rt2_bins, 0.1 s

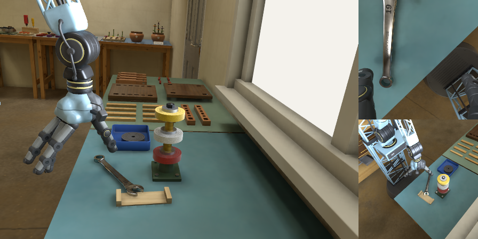R 473 -14 61, 0 0 -100, -78 -62 0, 152, tips 0 -93 176, 30 124 157, 0 90 178, -30 124 157. Camera 617 -749 441, 14 93 -34, 99 -12 8

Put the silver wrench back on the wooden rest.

0 131 127 128 127 129 127 0 128 129 128 128 128 128 128 126 128 128 128 128
